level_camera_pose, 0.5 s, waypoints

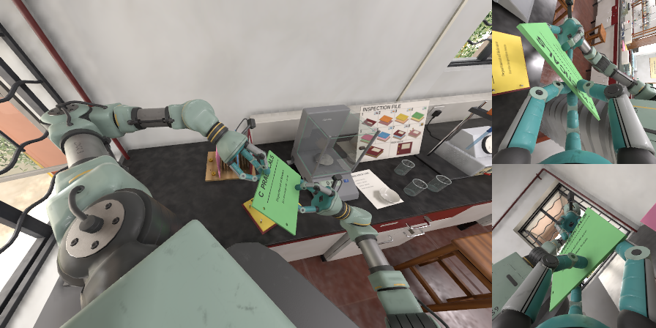R 160 400 309, -84 -48 25, -45 88 15, 60, tips 0 15 130, 41 30 147, -39 29 147. L 47 348 309, 75 54 -38, 52 -84 -18, 8, tips 0 14 145, 7 -9 146, -9 -8 145. Base. Head 43 45. Camera 1529, 0 71 70, 100 0 0
R540600327416452525455588515060t500500500i500500500m500500500 L512587327575554462552416482008t500500500i500500500m500500500 B500500500 E500500

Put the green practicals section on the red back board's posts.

R540600327415453525455588515045t500514483i495489500m507487499 L512587327575554462552416482031t500506500i516498501m486497502 B500500499
